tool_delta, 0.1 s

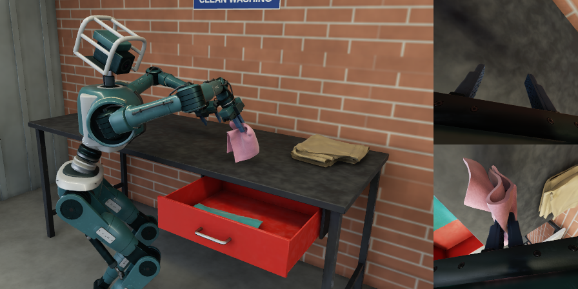R 121 399 1570, 52 85 10, 51 -40 76, 8. L -9 466 1972, 39 79 48, 92 -29 -27, 70. Base. Camera 1377, 1 29 96, 100 -3 0

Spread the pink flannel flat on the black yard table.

R533527500496501501497 L500500500 B500500500
